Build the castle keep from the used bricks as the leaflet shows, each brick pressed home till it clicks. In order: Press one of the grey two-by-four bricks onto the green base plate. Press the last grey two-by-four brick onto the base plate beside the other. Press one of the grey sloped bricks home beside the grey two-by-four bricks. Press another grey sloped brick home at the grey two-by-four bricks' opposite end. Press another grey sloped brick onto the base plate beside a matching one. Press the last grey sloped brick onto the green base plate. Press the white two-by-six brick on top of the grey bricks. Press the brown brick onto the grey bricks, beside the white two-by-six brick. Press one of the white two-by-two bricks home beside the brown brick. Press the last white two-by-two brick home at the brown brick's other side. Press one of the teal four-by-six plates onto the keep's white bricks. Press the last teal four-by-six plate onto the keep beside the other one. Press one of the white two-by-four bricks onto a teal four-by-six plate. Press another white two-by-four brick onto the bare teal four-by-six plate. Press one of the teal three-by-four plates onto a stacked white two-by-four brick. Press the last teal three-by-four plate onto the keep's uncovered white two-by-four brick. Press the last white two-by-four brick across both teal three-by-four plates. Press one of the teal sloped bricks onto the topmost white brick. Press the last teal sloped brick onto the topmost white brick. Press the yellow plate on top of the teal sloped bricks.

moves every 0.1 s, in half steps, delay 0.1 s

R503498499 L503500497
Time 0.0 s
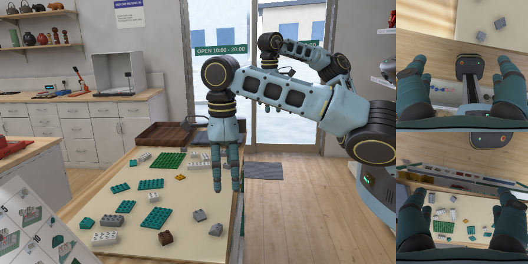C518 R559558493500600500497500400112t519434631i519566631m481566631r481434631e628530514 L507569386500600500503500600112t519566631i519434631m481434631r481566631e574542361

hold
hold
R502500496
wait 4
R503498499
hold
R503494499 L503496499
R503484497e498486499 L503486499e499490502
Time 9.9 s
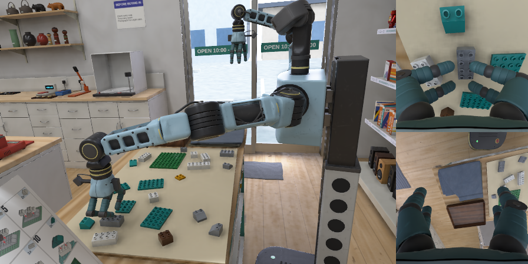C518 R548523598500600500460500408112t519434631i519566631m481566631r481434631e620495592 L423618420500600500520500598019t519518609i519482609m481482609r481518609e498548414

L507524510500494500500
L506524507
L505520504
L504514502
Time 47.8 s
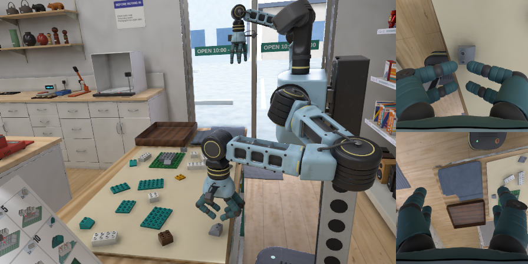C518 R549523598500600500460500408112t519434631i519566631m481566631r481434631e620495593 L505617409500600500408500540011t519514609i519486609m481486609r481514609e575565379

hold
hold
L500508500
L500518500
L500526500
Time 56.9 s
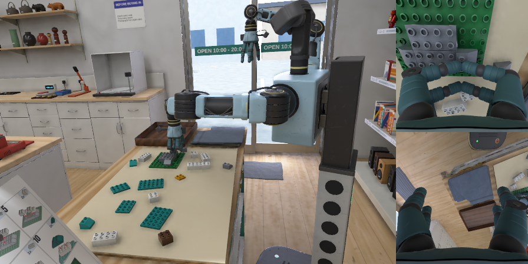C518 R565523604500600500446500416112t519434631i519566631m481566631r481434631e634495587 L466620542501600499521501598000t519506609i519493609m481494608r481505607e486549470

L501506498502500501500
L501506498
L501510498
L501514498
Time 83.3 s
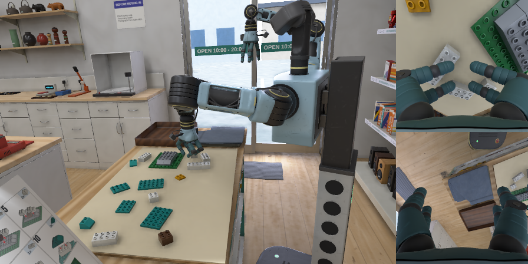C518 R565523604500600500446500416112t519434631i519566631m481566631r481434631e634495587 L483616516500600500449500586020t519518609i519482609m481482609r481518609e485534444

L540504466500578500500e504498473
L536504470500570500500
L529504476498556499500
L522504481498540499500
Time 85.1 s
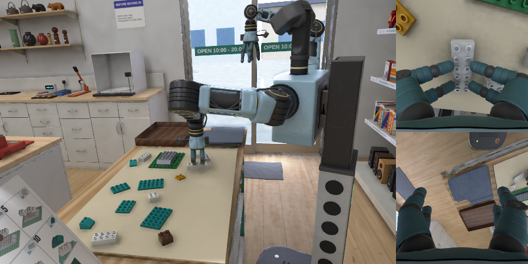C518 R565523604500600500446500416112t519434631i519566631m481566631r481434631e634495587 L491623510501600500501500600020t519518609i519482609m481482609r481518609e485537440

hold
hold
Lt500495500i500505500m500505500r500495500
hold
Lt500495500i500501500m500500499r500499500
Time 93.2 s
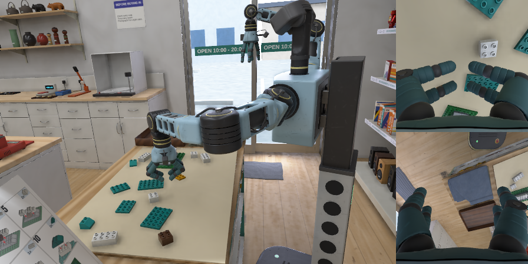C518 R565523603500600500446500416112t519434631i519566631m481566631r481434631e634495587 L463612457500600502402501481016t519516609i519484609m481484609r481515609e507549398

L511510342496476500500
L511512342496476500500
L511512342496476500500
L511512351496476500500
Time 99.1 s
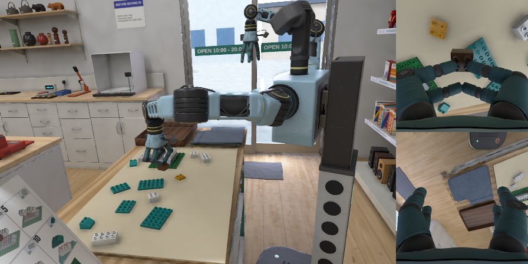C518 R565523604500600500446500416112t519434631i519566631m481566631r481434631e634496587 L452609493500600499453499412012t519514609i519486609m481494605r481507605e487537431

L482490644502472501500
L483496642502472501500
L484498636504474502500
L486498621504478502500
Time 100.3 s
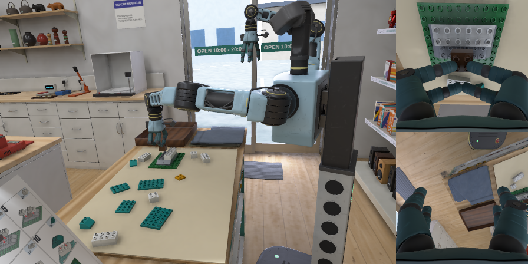C518 R565523604500600500446500416112t519434631i519566631m481566631r481434631e634496587 L446610536500600500480500402012t519514609i519486609m481493606r481507606e487542472

hold
Li500505497
hold
hold
L502498496
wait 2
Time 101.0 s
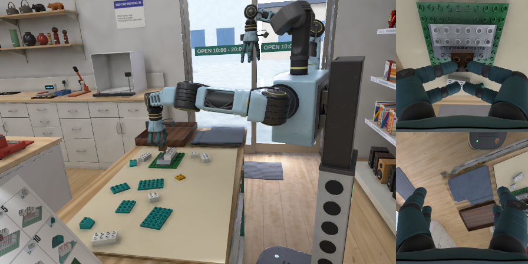C518 R565523604500600500446500416112t519434631i519566631m481566631r481434631e634496587 L446610535500600500480500402012t519514609i519486609m481491607r481509607e487542471

L502500496
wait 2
L501504498497500501500
L503508499495500502500
L503512499
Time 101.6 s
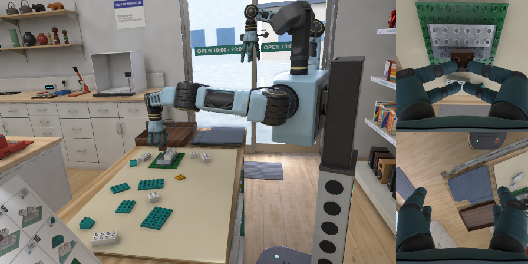C518 R565523604500600500446500416112t519434631i519566631m481566631r481434631e634496587 L446610535500600499480499402012t519514609i519486609m481491607r481509607e487542471

L503514497497500501500
L503516497
L503516497
L503516497
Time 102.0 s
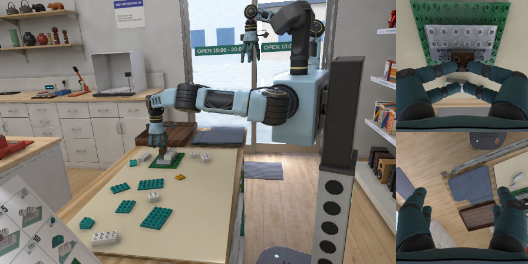C518 R565523604500600500446500416112t519434631i519566631m481566631r481434631e634496587 L447613535499600497480497402012t519514609i519486609m481491607r481509607e487543473

L503514497
L503510499
L501506498503500499500
L501506498504500500500
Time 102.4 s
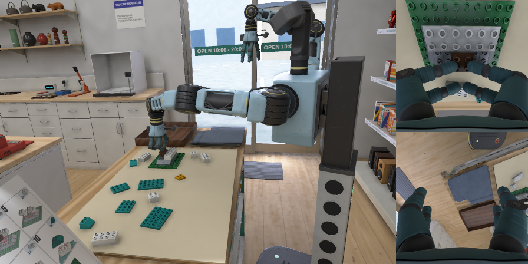C518 R565523604500600500446500416112t519434631i519566631m481566631r481434631e634496587 L447616535499600497480497402012t519514609i519486609m481491607r481509607e487545473

L502506496505500498500
L502510496
L502516496503500499500t500496498m500501500
L502522496r500499499
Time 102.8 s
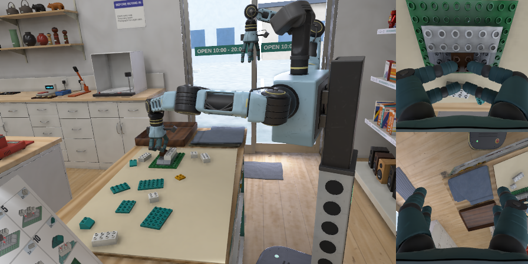C518 R565523604500600500446500416112t519434631i519566631m481566631r481434631e634496587 L447617535500600500480500402012t519514609i519486608m481491607r481509607e487546472

L502526496t500495497i500506497m500502499r500498499
Li500507497m500503499
Lt500495498i500509496m500503498r500497498
Lm500503498
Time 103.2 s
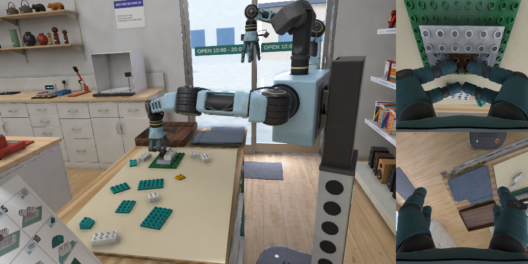C518 R565523604500600500446500416112t519434631i519566631m481566631r481434631e634495587 L447618535500600500480500402012t519514607i519485607m481493606r481508606e487546472

hold
Lt500494498
hold
L502506496
L501496498t500496498i500507497m500501499
L501494498t500499499i500502499m500501500r500499500
Lt500501499i500499499m500499500r500501500
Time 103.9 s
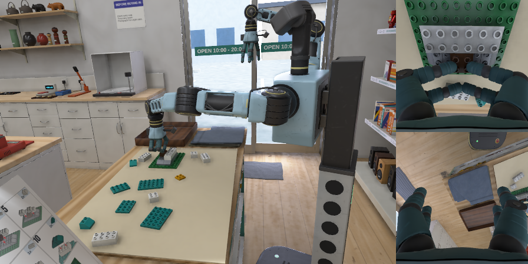C518 R565523604500600500446500416112t519434631i519566631m481566631r481434631e634496587 L447617535501600500480500402012t519514608i519485608m481494605r481507605e487546472

Lt500502499i500498499m500498500r500502500
Lt500502500
Lt500500501i500499501m500494501r500505501
Lt500503501i500497501m500490502r500510502
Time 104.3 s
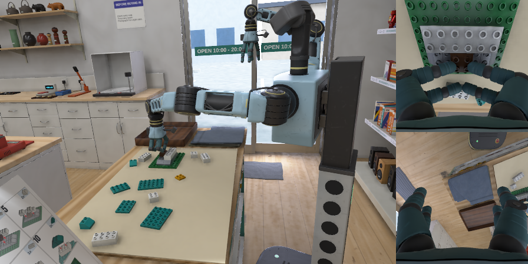C518 R565523604500600500446500416112t519434631i519566631m481566631r481434631e634496587 L447617535500600500480500402015t519515607i519484607m481492606r481508606e487546472

L501498498t500504501m500490502r500509502
L501494498i500497501m500493502r500507502
L501488498t500502501
L503486497
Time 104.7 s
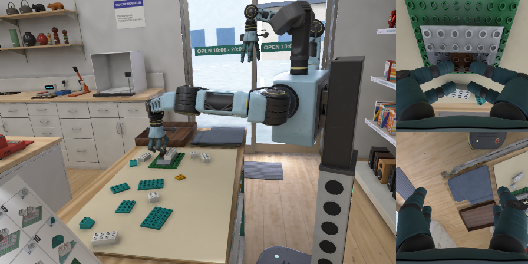C518 R565523604500600500446500416112t519434631i519566631m481566631r481434631e634496587 L447617535500600500480500402021t519519608i519482608m481482608r481517608e487545472

Lm500499501r500501501
hold
L501498498
hold
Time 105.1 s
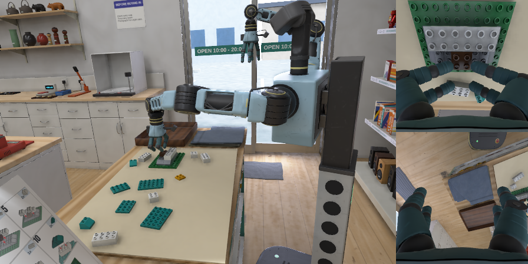C518 R565523604500600500446500416112t519434631i519566631m481566631r481434631e634496587 L447615535500600500480500402023t519520609i519481609m481481609r481519609e487545471

hold
L513492501500510500500t500496500i500503500m500503500r500497500
L527486504500524500500t500498499i500502499m500503499r500497499
L544486509500542500500t500497500i500503500m500503500r500497500
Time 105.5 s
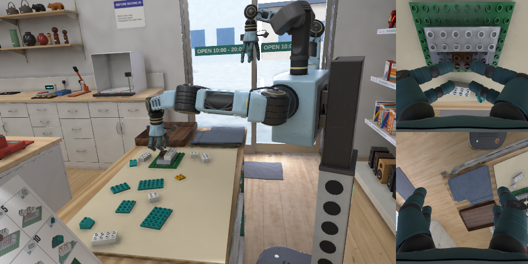C518 R565523604500600500446500416112t519434631i519566631m481566631r481434631e634496587 L448614536500600500477500403020t519518609i519482609m481482609r481518609e487544471

L559492512500554500500t500498499i500503499m500503499r500497499
L569496517500566500500t500500501i500499500m500500501r500500501
L578498518500574500500t500500501i500500501m500500501
L581500520501576498500i500500501
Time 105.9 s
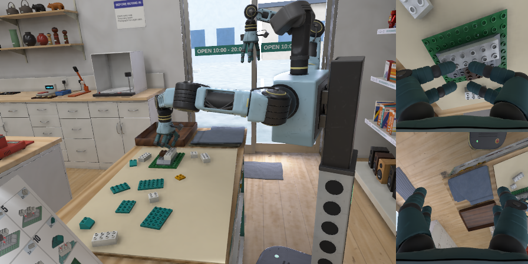C518 R565523604500600500446500416112t519434631i519566631m481566631r481434631e634496587 L458613538499600500445499416017t519516609i519483608m481484609r481516609e486542469

L581500520501578498500e502490505
L581498520501578498500
L581500520500578500500t500500499
L578508518498572499500
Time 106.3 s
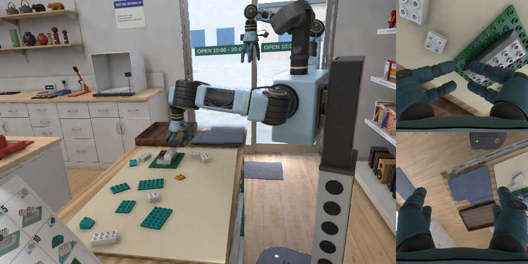C518 R565523604500600500446500416112t519434631i519566631m481566631r481434631e634495587 L472613542499600500413500451016t519516610i519484609m481484609r481516609e487540469

L569516517498564499500
L554520512499552497500
L541520508501538498500
L522514504
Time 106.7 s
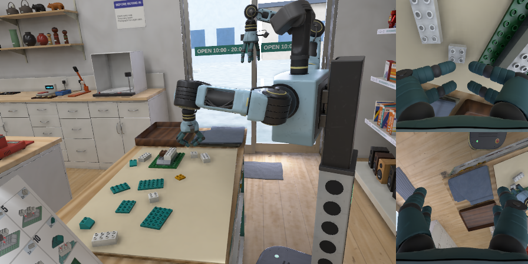C518 R565523604500600500446500416112t519434631i519566631m481566631r481434631e634495587 L483616545500600499401500486016t519516609i519484609m481484609r481516609e487540471

hold
L503502497500502500500
hold
hold
L501510498
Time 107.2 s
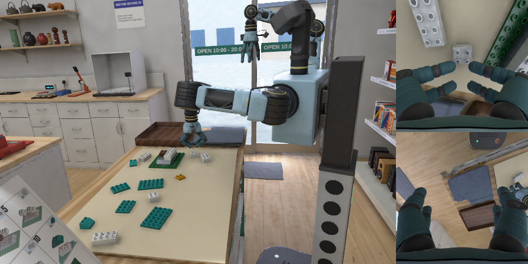C518 R565523604500600500446500416112t519434631i519566631m481566631r481434631e634495587 L485617546500600500400500493016t519516609i519484609m481484609r481516609e487541472

L499520497
L499526497
L499526497
L502522496
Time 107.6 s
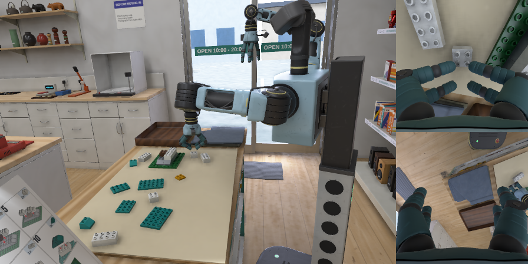C518 R565523604500600500446500416112t519434631i519566631m481566631r481434631e634495587 L485620546500600499400500493016t519516609i519484609m481484609r481516609e487543473

L502518496
hold
hold
hold
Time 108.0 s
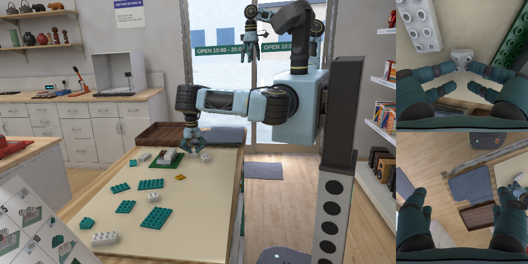C518 R565523604500600500446500416112t519434631i519566631m481566631r481434631e634495587 L485624545500600499400500493016t519516609i519484609m481484609r481516609e487544473

Lt500495501i500505501m500505500r500495500
hold
Lm500505499r500495499
Lt500499498i500502498m500501498r500499498
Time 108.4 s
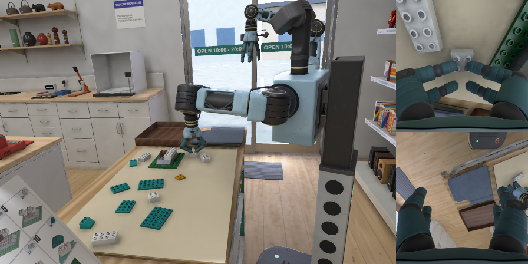C518 R565523604500600500446500416112t519434631i519566631m481566631r481434631e634495587 L485623545500600499400500493012t519514610i519486610m481488609r481513609e487544473

Lt500497497i500505496m500503497r500497497
Lt500495495i500508493m500505495r500495495
Lr500494496
Lt500494496i500509494m500505497
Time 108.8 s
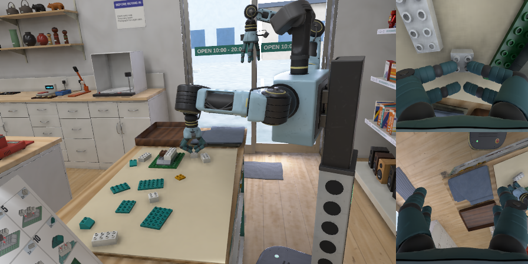C518 R565523604500600500446500416112t519434631i519566631m481566631r481434631e634495587 L485624545500600499400500493012t519514609i519486609m481491606r481509606e487544473

Li500509495m500502500
Lr500499500
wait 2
L501490498
L498478499502502501500
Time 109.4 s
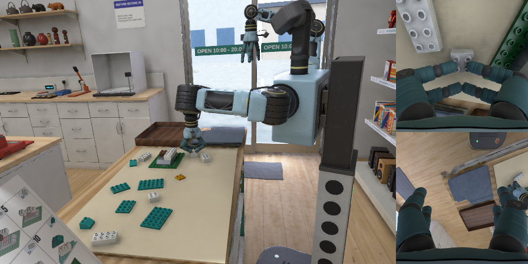C518 R565523604500600500446500416112t519434631i519566631m481566631r481434631e634495587 L485624545500600499400500493012t519514609i519486609m481493605r481507605e487544473

L483456499500506500500t500496498i500507496m500499501r500501501
L461440498500510500500t500497499i500505497m500497502r500503502
L426428499498518499500
L397430503498524499500
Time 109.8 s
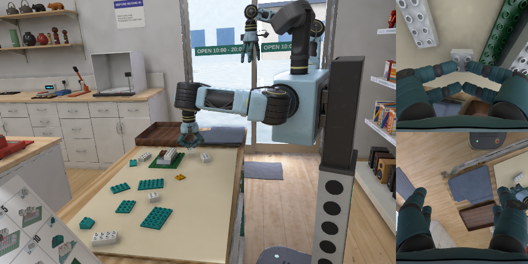C518 R565523604500600500446500416112t519434631i519566631m481566631r481434631e634495587 L481616546500600500400500497012t519514609i519486609m481492607r481509606e487542472

L379450504497530501500
L377476503499530502500t500496498i500506496m500501499r500499499
L401496500498526504500t500496497i500507495m500502498r500498498
L430506499498518504500t500495497i500508495m500503498r500497498
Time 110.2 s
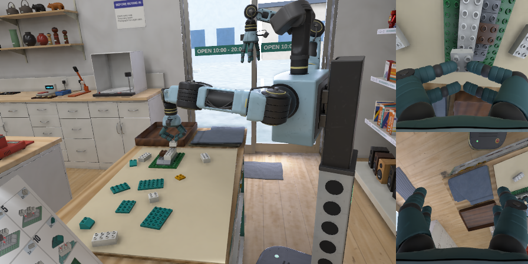C518 R565523604500600500446500416112t519434631i519566631m481566631r481434631e634495587 L460608547501600498401501514012t519514609i519486609m481491607r481509607e489542476

L463510498i500509494m500503498r500497498
L486512498501504503500t500494496
Lt500495497i500508495m500501500r500499500
L501504498t500497498i500506496m500498501r500502501
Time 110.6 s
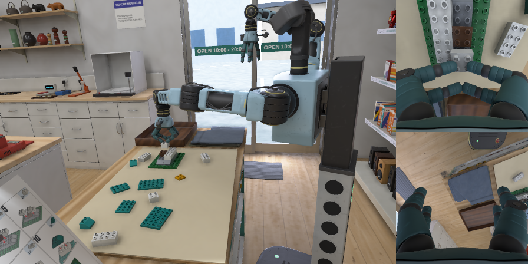C518 R565523604500600500446500416112t519434631i519566631m481566631r481434631e634495587 L454610547500600498402500520012t519514609i519486609m481493605r481507605e491545481

Li500505497m500497502r500503502
hold
Lm500499501r500501501
hold
L501504498
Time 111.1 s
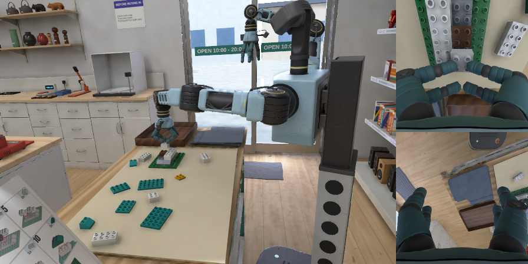C518 R565523604500600500446500416112t519434631i519566631m481566631r481434631e634495587 L454610547499600498402500520012t519514609i519486609m481491607r481510607e491546481

L501508498503502499500
L501512498
L501514498
L502516496
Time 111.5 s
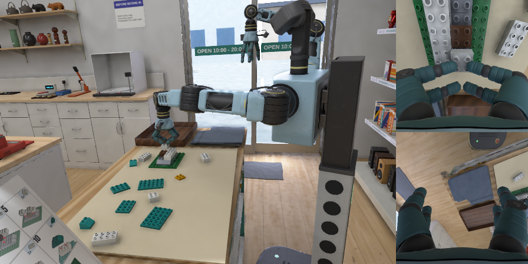C518 R565523604500600500446500416112t519434631i519566631m481566631r481434631e634495587 L453612547500600499402500521012t519514609i519486609m481491607r481510607e491546481

L503516495
L503516495
L503514495
L502510496
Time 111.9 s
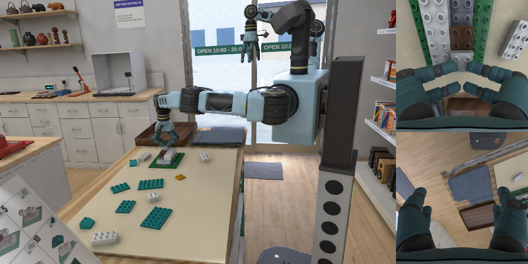C518 R565523604500600500446500416112t519434631i519566631m481566631r481434631e634495587 L454615547500600499402500521012t519514609i519486609m481491607r481510607e491548481

L502506496
L501506498
L501508498
L501510498
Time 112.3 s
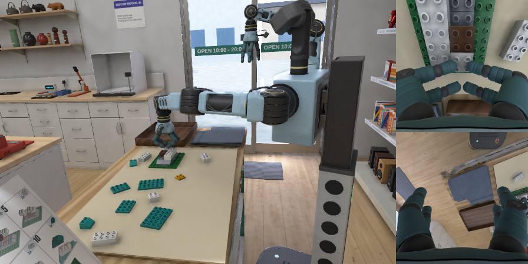C518 R565523604500600500446500416112t519434631i519566631m481566631r481434631e634495587 L454616547500600499402500521012t519514609i519486609m481491607r481510607e491548481

L502516496
L502522496i500506497m500501499r500499499
L502526496i500507497m500502499r500498499
Lt500495498i500508496m500503498r500497498
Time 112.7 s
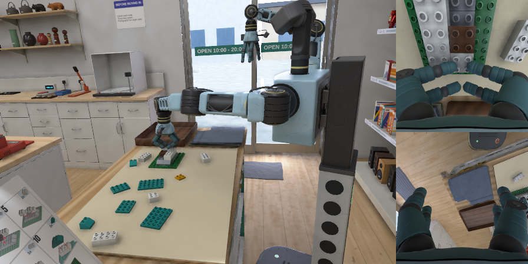C518 R565523604500600500446500416112t519434631i519566631m481566631r481434631e634495587 L454617547499600499402499521012t519514608i519486608m481491607r481509607e491549481

Lt500494498
Lt500494498i500509496m500503498r500497498
hold
hold
L502508496m500501499r500499499
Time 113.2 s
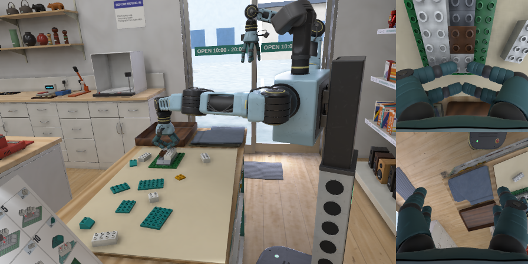C518 R565523604500600500446500416112t519434631i519566631m481566631r481434631e634495587 L454618547499600499402499521012t519514608i519486607m481494605r481507605e491550482

L501498498t500495498i500507497
L501496498t500498499i500502499r500499500
Lt500501500i500499500m500499500r500501500
L502498496503500499500t500502499i500498499m500498500r500502500
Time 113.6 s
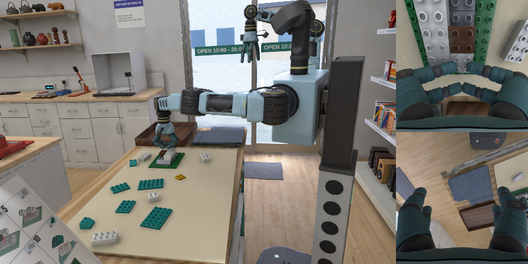C518 R564523604500600500446500416112t519434631i519566631m481566631r481434631e634495587 L454617547499600499402500521012t519514608i519486608m481493605r481507605e491549481

Lt500502500
Lt500501500i500499500m500495501r500505501
L502498496t500503501i500497501m500490502r500509502
L501496498t500503501m500491502r500509502
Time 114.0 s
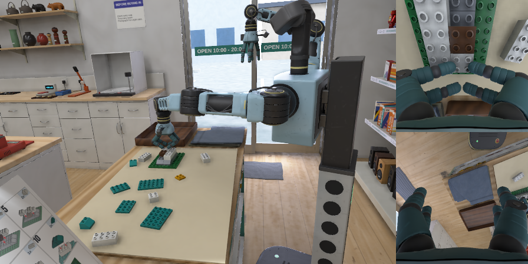C518 R565523604500600500446500416112t519434631i519566631m481566631r481434631e634495587 L454617547500600500402500521016t519516608i519484607m481488606r481512606e491549481

L501492498
L503488497i500497501
L503486497t500501500i500499501m500498501r500502501
hold
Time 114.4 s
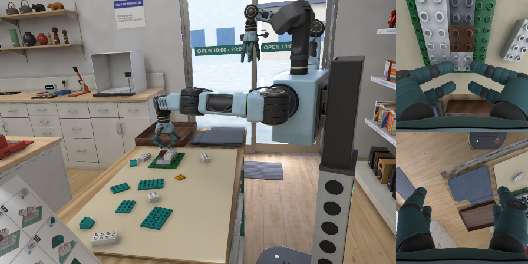C518 R565523604500600500446500416112t519434631i519566631m481566631r481434631e634495587 L454616547500600500402500521022t519519609i519481608m481482608r481518608e490548480

Lr500501501
Lm500499501r500501501
hold
hold
L499490478500496500500i500501499m500501499r500499499
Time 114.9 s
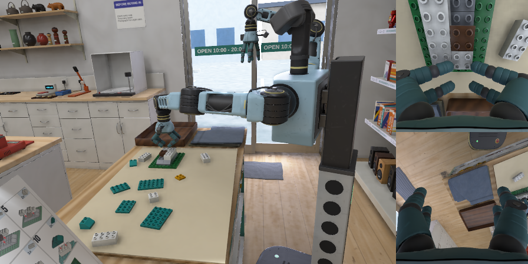C518 R565523604500600500446500416112t519434631i519566631m481566631r481434631e634495587 L454615547500600500402500521022t519519609i519481609m481481609r481519609e490548480

L499484455500492500500t500498499i500504498m500504498r500496498
L498484424500488500500t500499500i500501500m500501500r500499500
L496490399500484500500t500498499i500504498m500504498r500496498
L495494377500480500500t500498501i500501501m500501501r500499501e474476380
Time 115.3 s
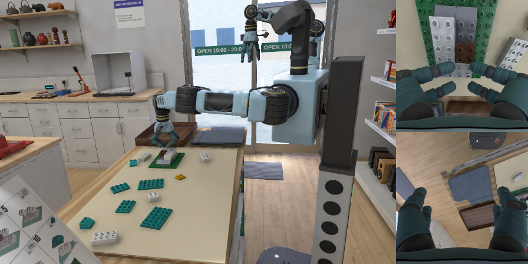C518 R565523604500600500446500416112t519434631i519566631m481566631r481434631e634495587 L453613539499600500401499516019t519518608i519483608m481483608r481517608e487546473

L497496364501478498500t500499500i500502500m500502500r500498500e483474375
L496496360499478497500t500501501i500499501m500499501r500501501e494480374
L497498358499478497500t500499499i500503499m500503499r500498499
L495500357499476497500t500499501i500499501m500499501r500501501
